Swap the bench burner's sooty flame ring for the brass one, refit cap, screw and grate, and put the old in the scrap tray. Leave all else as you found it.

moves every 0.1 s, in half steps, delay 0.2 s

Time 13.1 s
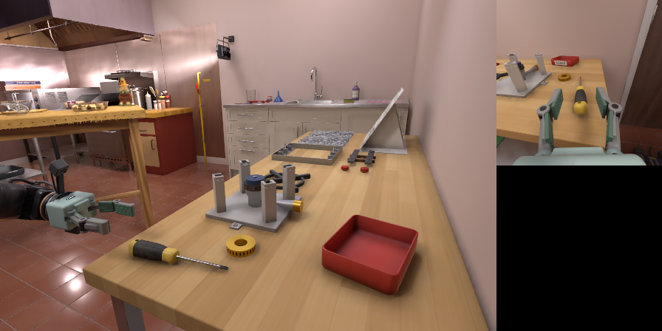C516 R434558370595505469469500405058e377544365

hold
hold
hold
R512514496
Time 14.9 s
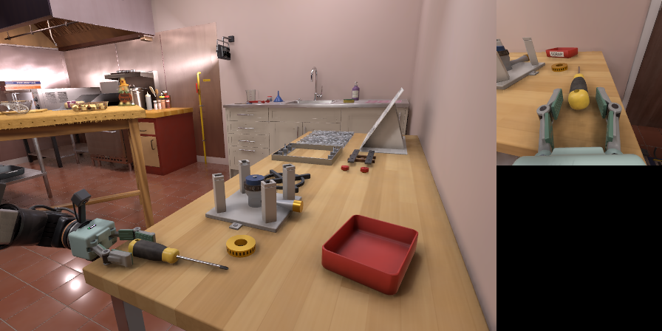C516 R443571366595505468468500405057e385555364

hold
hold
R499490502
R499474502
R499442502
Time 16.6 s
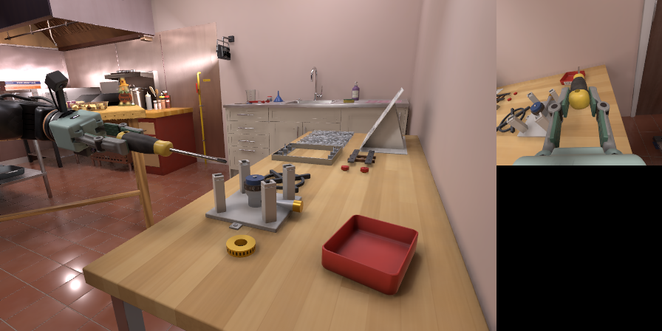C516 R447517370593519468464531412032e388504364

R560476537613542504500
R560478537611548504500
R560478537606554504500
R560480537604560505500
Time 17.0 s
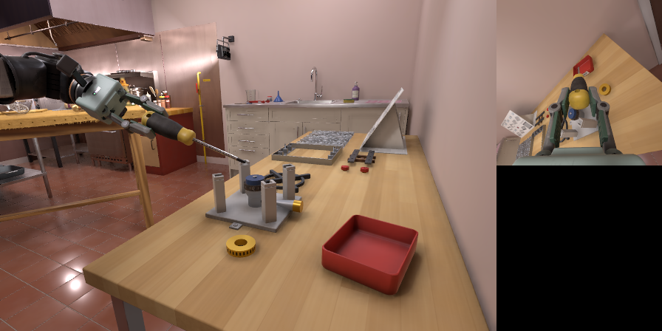C516 R457511376586540470450574456032e400489369

R562480538600566508500
R562478538596570508500
R560478537592576511500
R560478537588580512500
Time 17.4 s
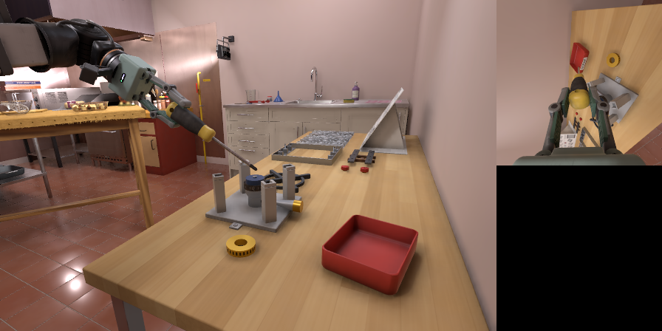C516 R467508382575560474443580521032e414477374

R560478537583586514500
R560478537578590516500
R560476539573594517500
R558476538568598519500
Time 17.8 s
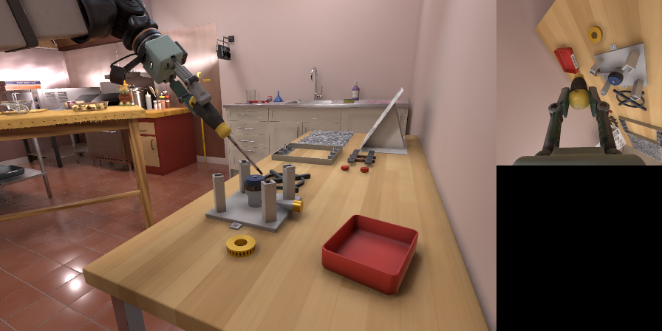C516 R477504388560577479462550578032e431465379

R560476539563600521500
R560476537558604523500
R560478537550606525500
R560476537545608529500
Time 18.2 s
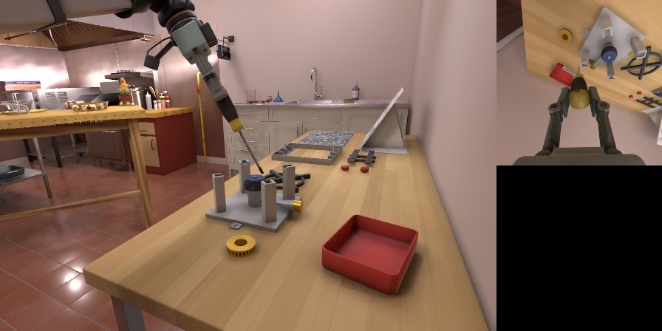C516 R487500394541590486509512599032e449455383

R559476537537610530500
R559482537533608531500
R555496535524604531500
R545516529517586526500
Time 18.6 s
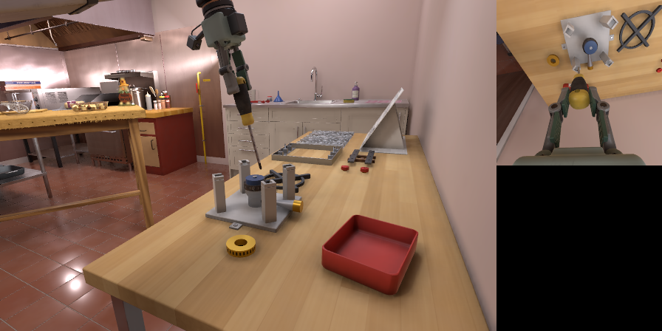C516 R497497400519598493564493577032e470448386

R529536518510556517500
R514540508505530509500
R506528502
hold
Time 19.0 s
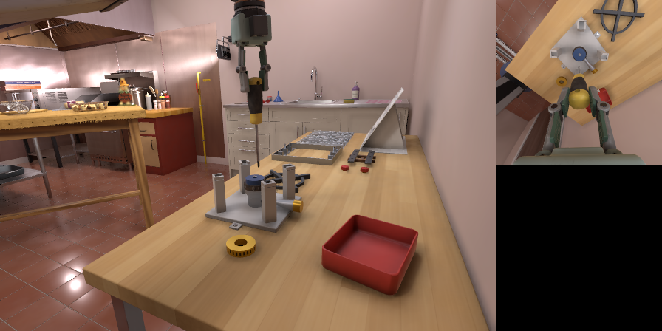C516 R504498405502600499593499536032e486448389

R500504500
hold
hold
R497502507500484500500
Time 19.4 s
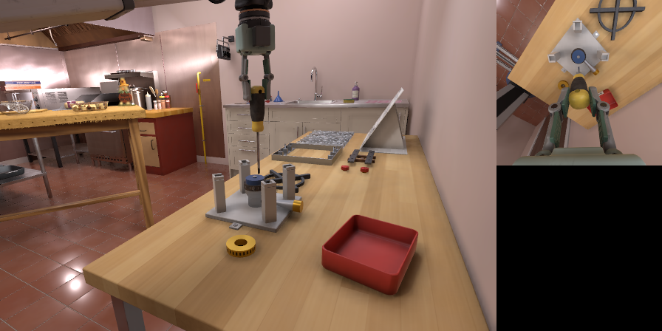C516 R505502406500600500595500530032e488451388

R495504517500466500500
R490508530500442500500
R489510539500424500500
R490508537500426500500
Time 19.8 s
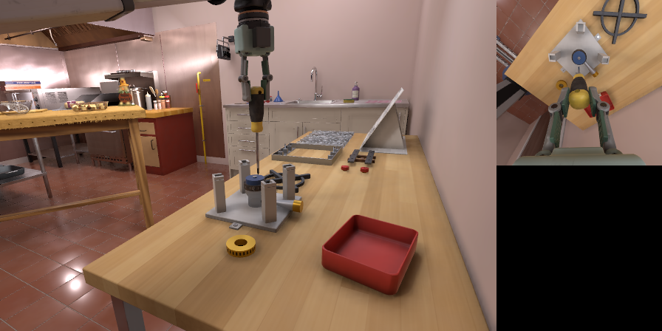C516 R505502407500600500591500541032e487451389

R493508529500438500500
R494508519500460500500
R496510509
R499510504
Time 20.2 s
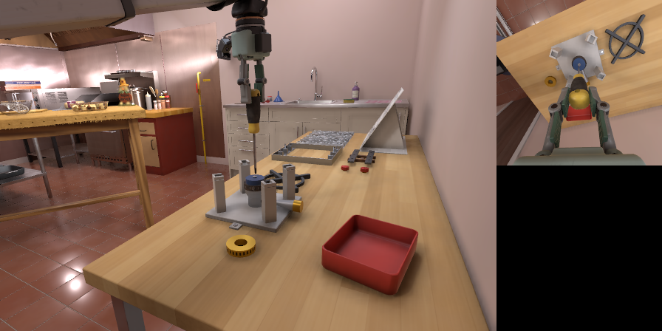C516 R503504413500600500569500572032e486452394

R500510500
R500510500500494500500
R498510499500490500500
R498510499500484500500
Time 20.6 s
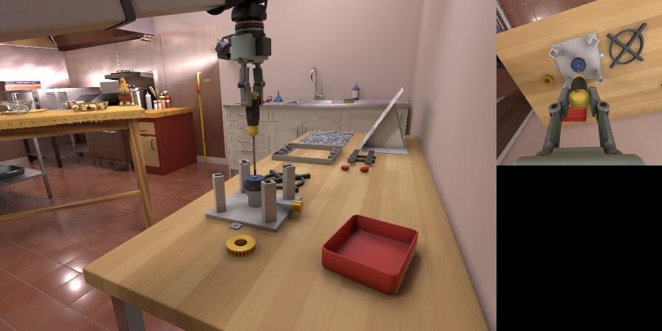C516 R503506413500600500565500576032e486454396

R500510500500480500500
R500508500500482500500
hold
hold
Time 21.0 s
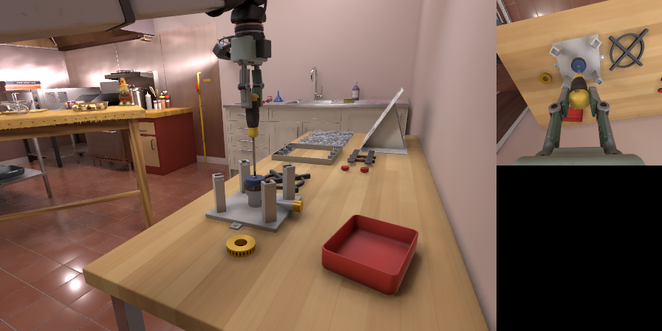C516 R503506413500600500558500582032e486455396

hold
hold
R500510500500476500500
R499510502500454500500
R499510502500436500500
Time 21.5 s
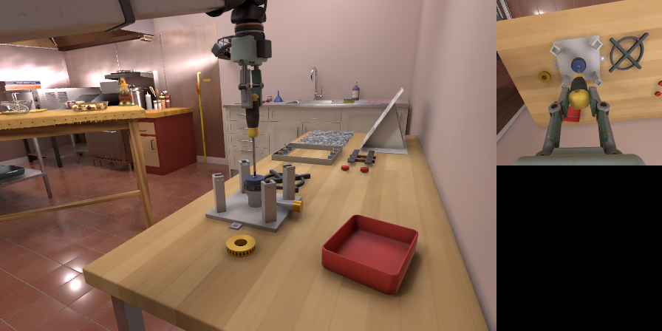C516 R503506413500600500555500584032e486455396

R499510502500424500500
R500510500500402500500
R498510499500378500500
R498510499500360500500
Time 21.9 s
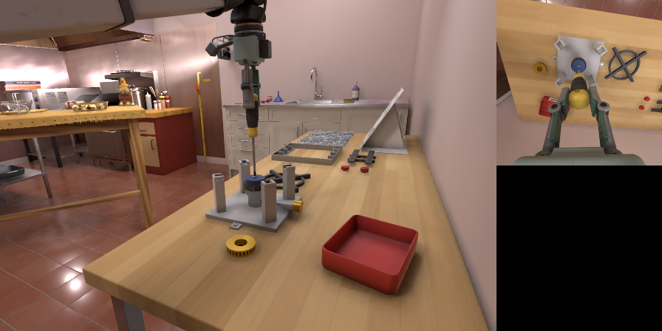C516 R502506413500600500528500596032e486455396

R498510499500352500500
R498510499500348500500
R500510500500348500500
R501508498500348500500
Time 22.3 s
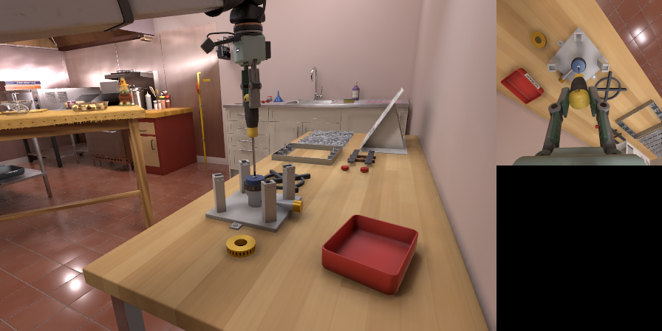C516 R502506413500600500457500590032e485455395

R501508498500348500500
R501508498500348500500
R501508498500346500500
R503508499500346500500
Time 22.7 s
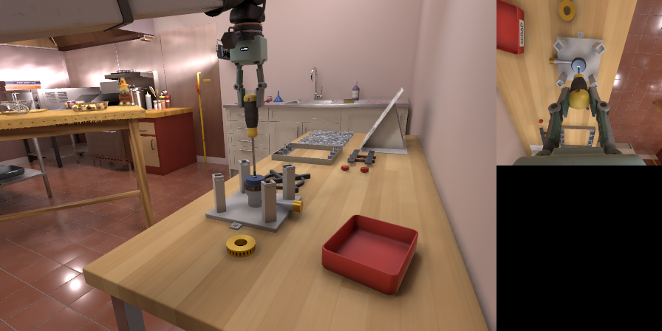C516 R502506413500600500404500528032e485455395

R503508499500348500500
R503508499500348500500
R503508499500348500500
R504508501500348500500
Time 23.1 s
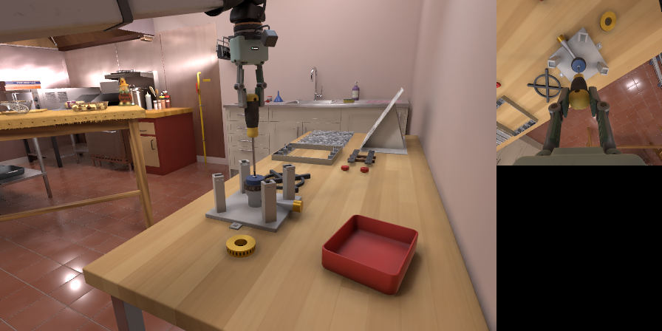C516 R502506412500600500416500446032e485455395

R504508501500348500500
R504506501500348500500
R504506501500354500500
R501506503500394500500
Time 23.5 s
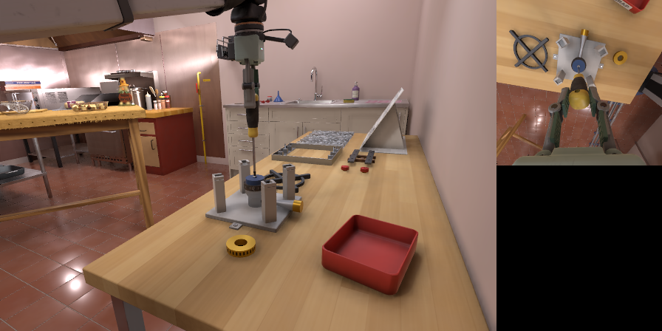C516 R503506412500600500485500401032e486455395

R501506503500440500500
hold
hold
R500508500
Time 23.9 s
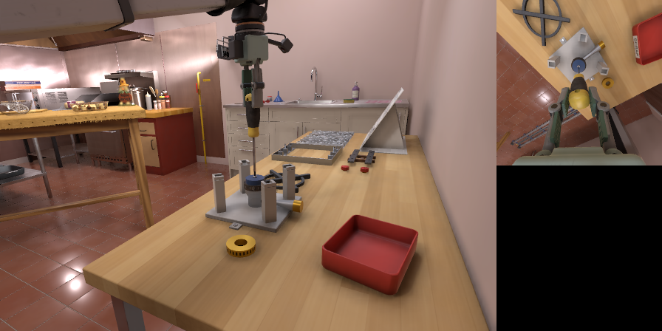C516 R503506412500600500548500412032e486455395

hold
R500504500500504500500
R500496500500510500500
R500494500500538500500
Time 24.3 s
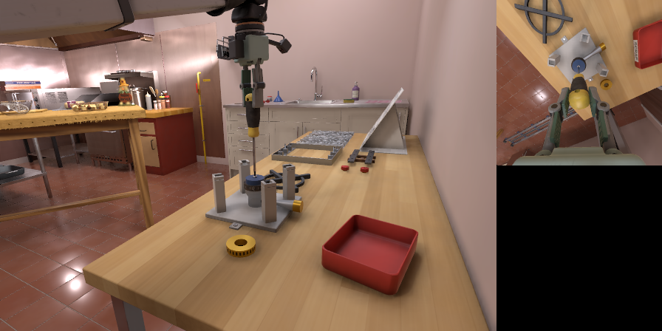C516 R503506412500600500551500414032e486455395

R499492497500582500500
R497494497500620500500
R496498499500642500500
R498500499500648500500
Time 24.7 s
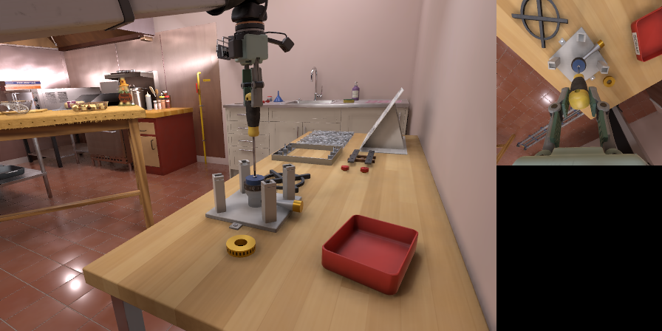C516 R503506412500600500534500406032e486454395

R497500501500652500500
R497500501500652500500
R497500501500654500500
R497498501500654500500
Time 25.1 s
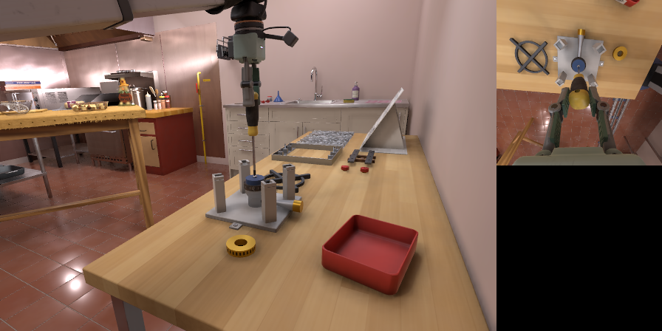C516 R502505412500600500455500411032e486454395

R497498501500654500500
R499500504500654500500
R499500504500654500500
R501500503500654500500
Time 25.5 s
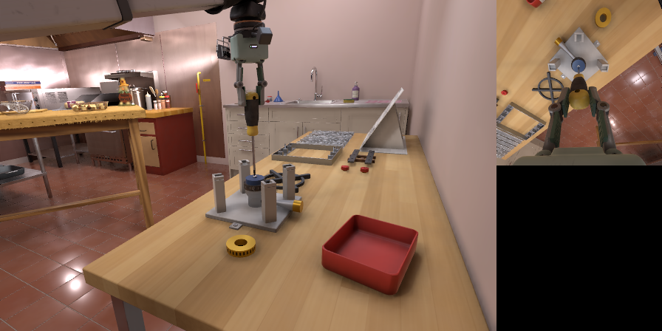C516 R502505412500600500403500476032e485454395

R501500503500654500500
R501500503500654500500
R501500503500654500500
R501500503500654500500
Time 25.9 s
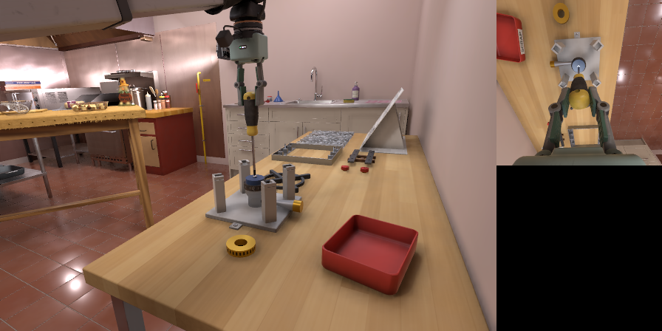C516 R502505413500600500419500558032e485454395

R502500501500654500500
R502500501500654500500
R503498499500654500500
R503498499500654500500
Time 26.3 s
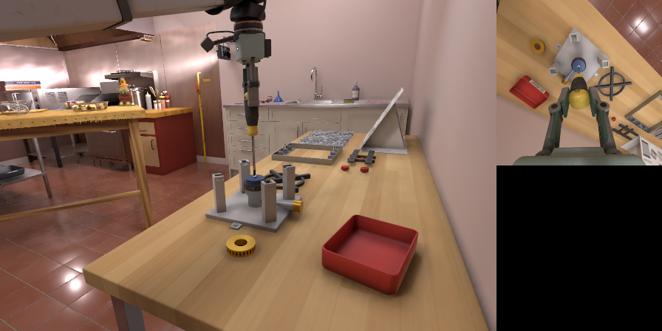C516 R502505413500600500492500600032e485454396

R503498499500654500500
R503504499500626500500
R503512499
R500514500500508500500
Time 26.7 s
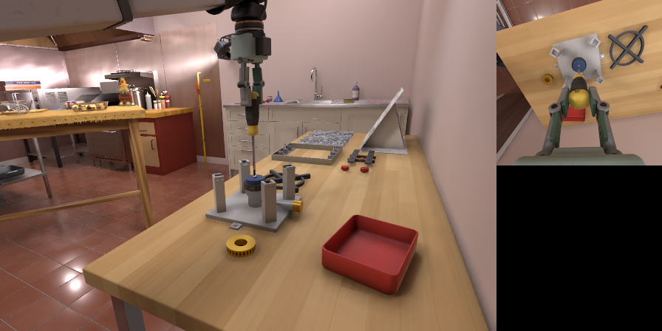C516 R503505413500600500571500571032e486454396

R497510501500438500500
R497508501500386500500
R497508501500358500500
R497508501499348502500
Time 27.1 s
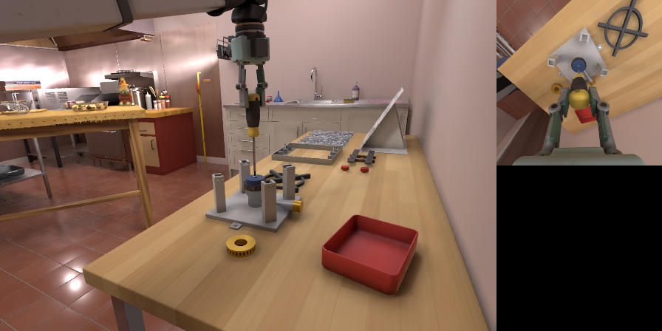C516 R503506413500600500583500555032e486455395

R497508501499344502500
R497508501500342500500
R496508499500342500500
R498508499500342500500
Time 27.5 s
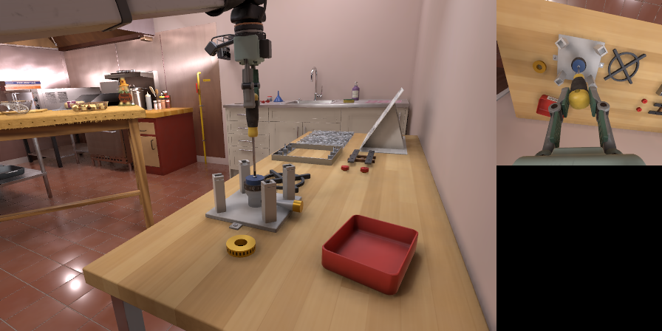C516 R502506413500600500518500598032e486455396

R498508499499342502500
R499508497499342502500
R499508497500344500500
R499508497500344500500
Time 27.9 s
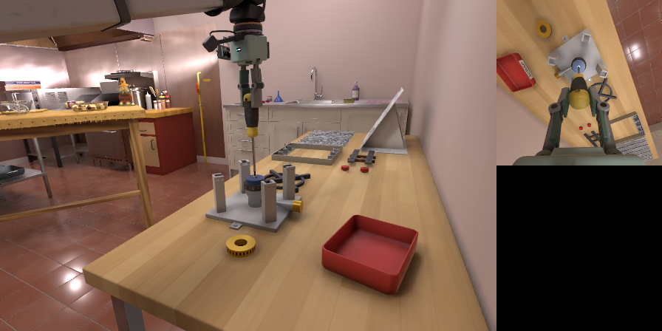C516 R502506413500600500436500577032e485455395

R501508498500342500500
R501508498499342502500
R503508499499342502500
R503508499500342500500
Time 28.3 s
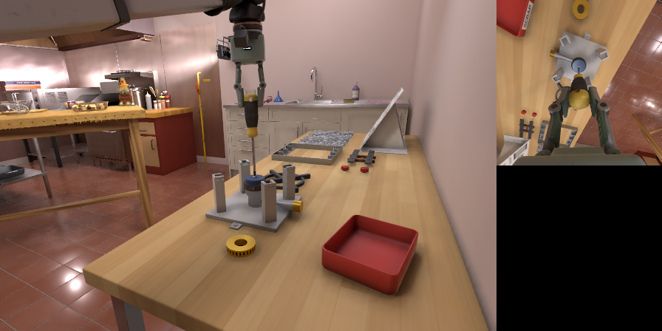C516 R502506412501600500400500502032e485455395

R503508499500342500500
R502508501500342500500
R502508501500342500500
R502508501500342500500
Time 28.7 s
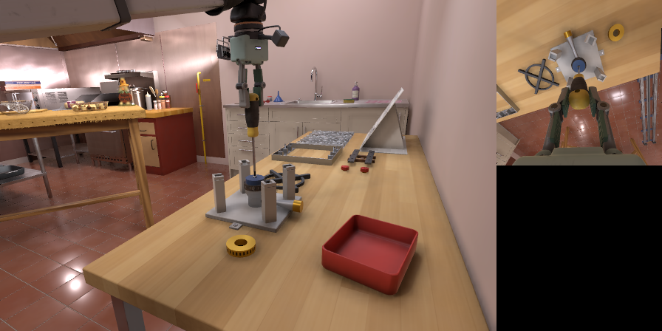C516 R502506412500600500435500424032e485455394

R502508501500342500500
R501508503500368500500
R501508503500414500500
hold
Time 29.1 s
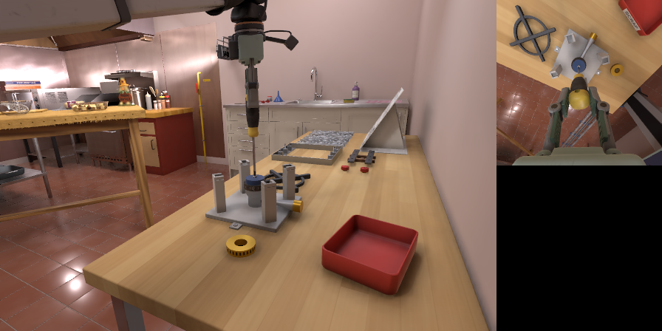C516 R503506412500600500516500401032e486455394

hold
hold
hold
R500500500500506500500
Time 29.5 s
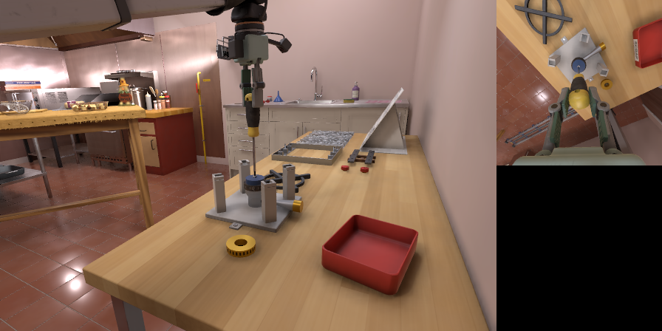C516 R503506412500600500550500413032e486455395

R500494500500518500500
R500492500500558500500
R498492499500600500500
R496496499500632500500
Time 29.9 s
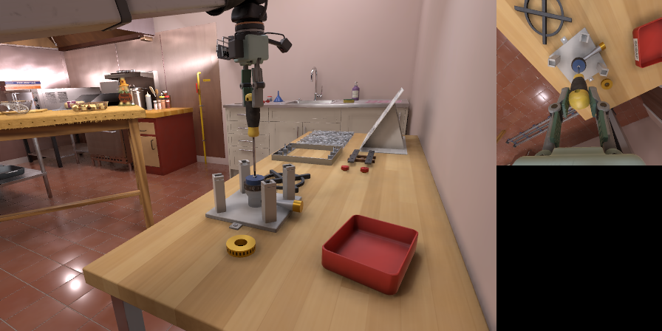C516 R503506412500600500547500412032e486454395

R496500499499648502500
R498500499500652500500
R497500501500654500500
R497500501500654500500
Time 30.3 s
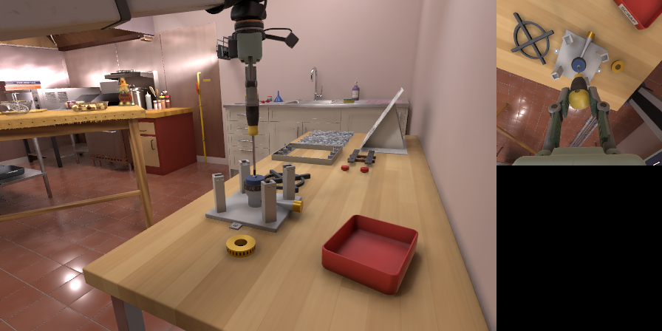C516 R502505412500600500486500401032e486454394

R497500501500654500500
R497498501500654500500
R499498502500654500500
R499500504500654500500
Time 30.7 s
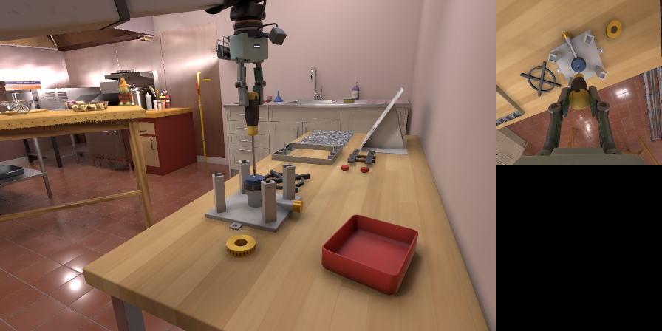C516 R502505412500600500415500447032e485454395

R499500504500654500500
R501500503500654500500
R501500503500654500500
R501500503500654500500
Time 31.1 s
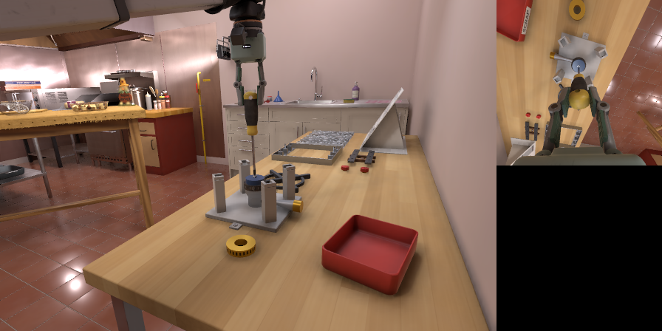C516 R502505413500600500405500530032e485454395

R501500503500654500500
R502500501500654500500
R502500501500654500500
R503500499500654500500
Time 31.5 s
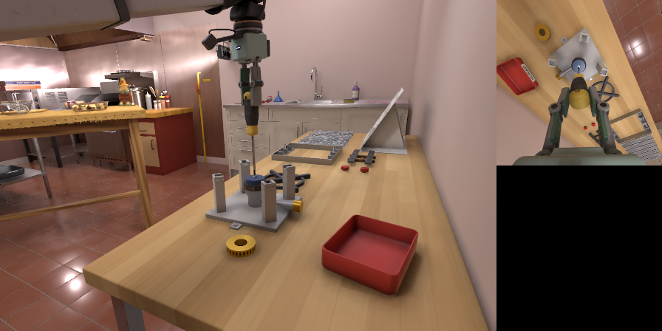C516 R502505413500600500461500592032e485454396

R502498501500654500500
R503498499500654500500
R503500499500646500500
R503506499500602500500
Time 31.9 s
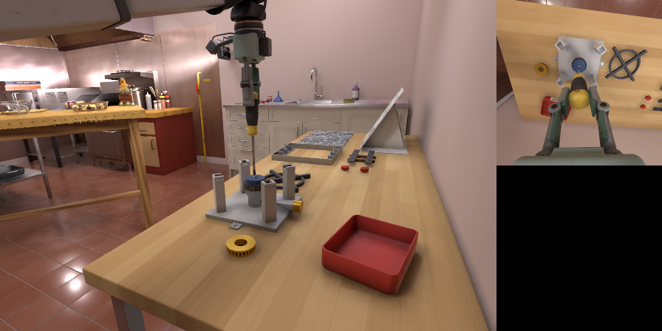C516 R502505413500600500545500590032e486454396

R502512501500546500500
R499512502500470500500
R497508501500410500500
R497506501500370500500
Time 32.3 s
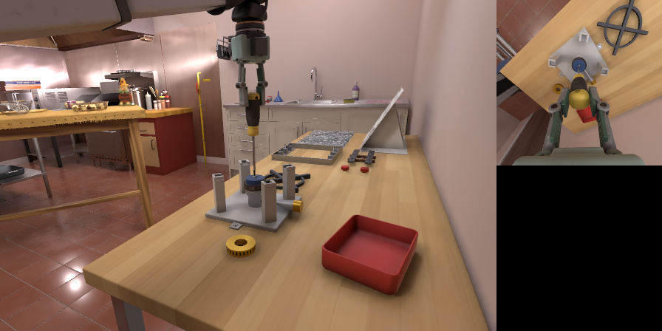C516 R503506413500600500589500546032e486454396

R497506501500352500500
R497506501500344500500
R498506499500342500500
R498506499500342500500
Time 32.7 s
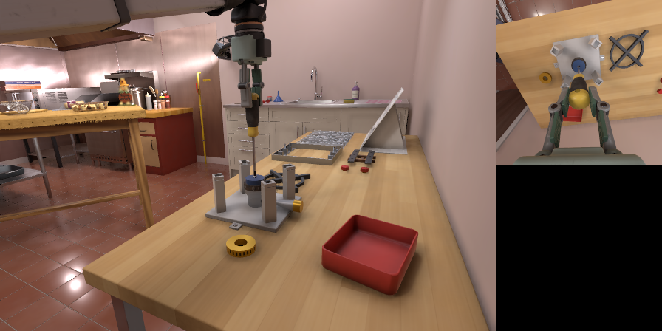C516 R502506413500600500549500587032e486454396

R498506499500344500500
R498506499500344500500
R498506499500342500500
R499506497500342500500
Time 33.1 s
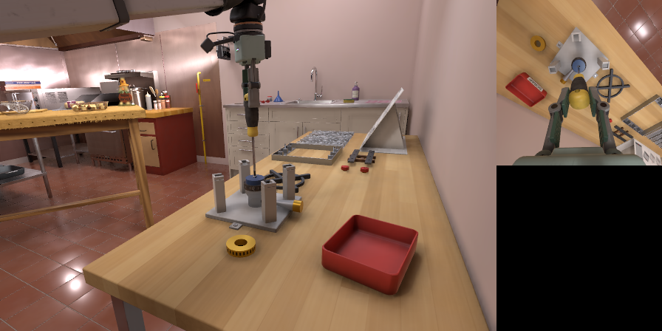C516 R502506413500600500465500594032e485454395

R499506497499342502500
R501506498499342502500
R501506498499342502500
R501506498500342500500
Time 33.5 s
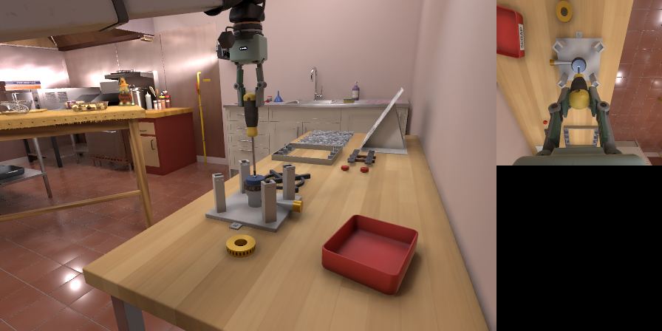C516 R502506413500600500406500533032e485454395

R501506498500344500500
R503506499500344500500
R503506499499342502500
R502506501499342502500
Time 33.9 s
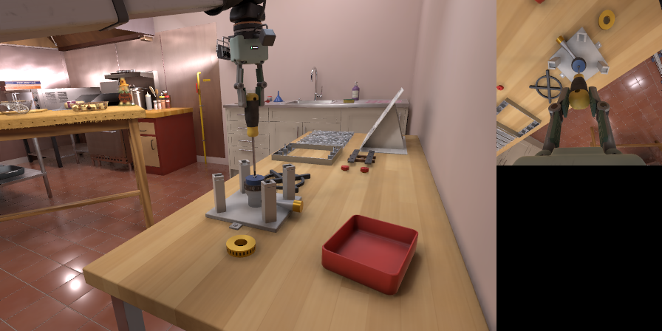C516 R502506412501600500414501449032e485454395

R502506501500342500500
R502506501500342500500
R502506501500350500500
R502506501499392502500
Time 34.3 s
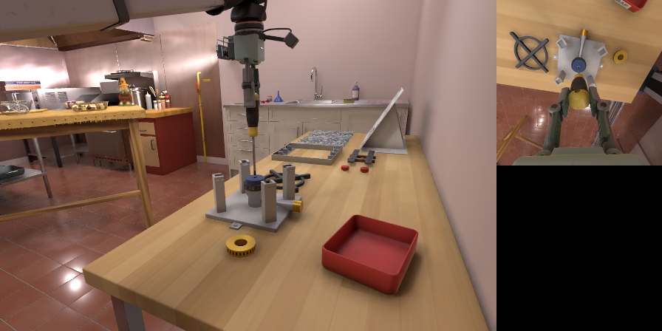C516 R503506412500600500483500401032e486454395

R502506501500438500500
hold
hold
hold
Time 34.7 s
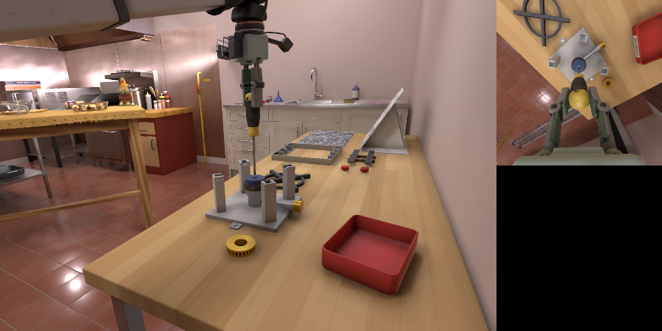C516 R503506412500600500547500412032e486454395

hold
R499500502500504500500
R500494500500518500500
R498492499500558500500
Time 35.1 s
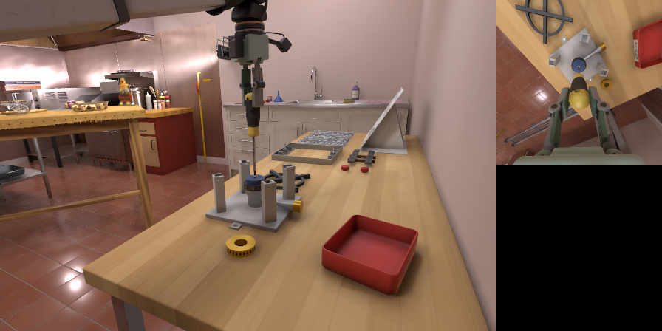C516 R503506412500600500550500414032e486454394

R498492499500602500500
R498496499500632500500
R497500501499646502500
R497500501499652502500
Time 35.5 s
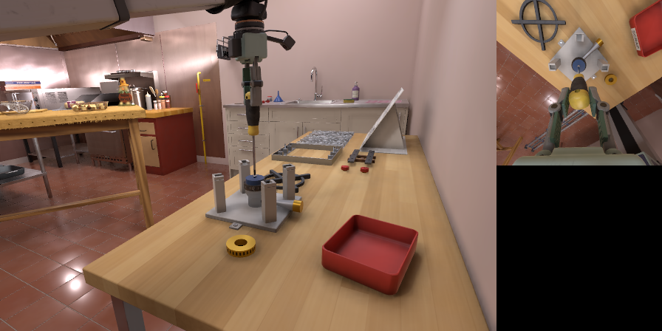C516 R503505412500600500526500403032e486454394

R496500500500654500500
R497500501500654500500
R497500501500654500500
R499498502500654500500
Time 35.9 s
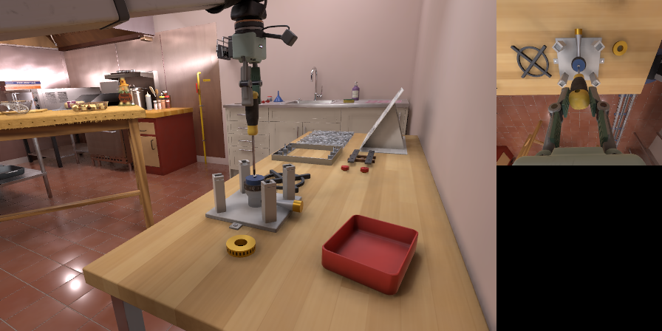C516 R502505412500600500446500416032e486453395

R499498502500654500500
R499498502500654500500
R499500502500654500500
R499500502499654502500
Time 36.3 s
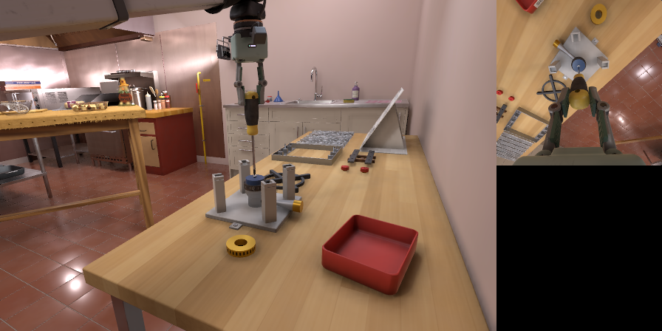C516 R502505413500600500401500487032e485453395

R501500503499654502500
R501500503500654500500
R501500503500654500500
R502500501500654500500
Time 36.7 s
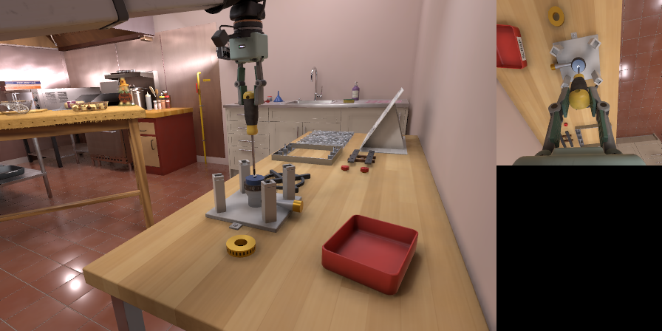C516 R502505413500600500426500567032e485453395

R502500501500654500500
R504500501500654500500
R502500501500654500500
R503500499500654500500
